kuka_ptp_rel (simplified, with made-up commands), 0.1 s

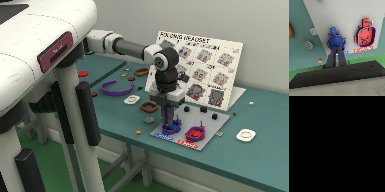R joints -14 93 91 128 83 87 86, 468 -282 786, -8 3 -100, -34 -94 0, 10. Torso joints 525. Base. Camera -642 -601 1546, 82 29 -49, 27 -96 -10

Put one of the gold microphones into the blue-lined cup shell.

PTP_REL {A1 0.09, A2 -0.06, A3 0.16, A4 0.02, A5 0.14, A6 -0.08, A7 -0.10}
GRIP(7.0)
